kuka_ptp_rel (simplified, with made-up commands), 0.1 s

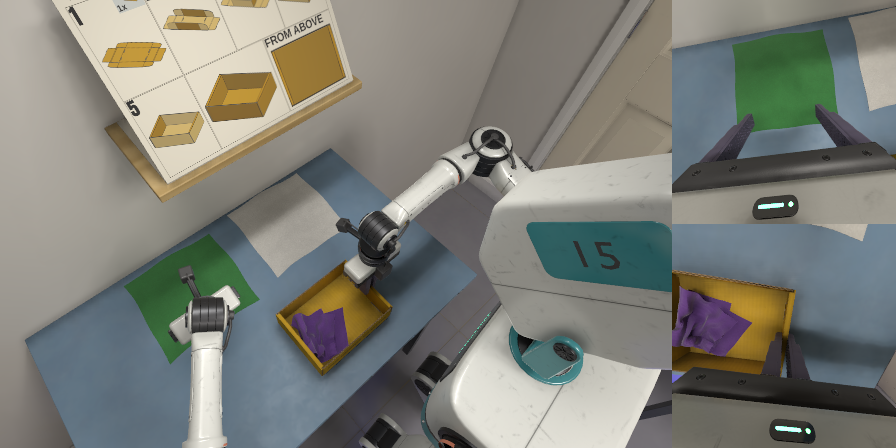R joints 95 20 -97 105 -86 84 90, 393 -35 52, -1 -1 -100, -9 -100 1, 9. L joints 75 51 -72 93 -115 74 35, 617 282 76, 47 -5 -88, -11 -99 0, 115. Torso joints 292. Base. Camera 183 332 969, 36 -41 -84, -73 -69 2

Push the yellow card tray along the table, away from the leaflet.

R: PTP_REL {A1 -0.05, A2 0.16, A3 0.05, A4 0.12, A5 -0.03, A6 -0.12, A7 -0.02}
R: GRIP(34.8)
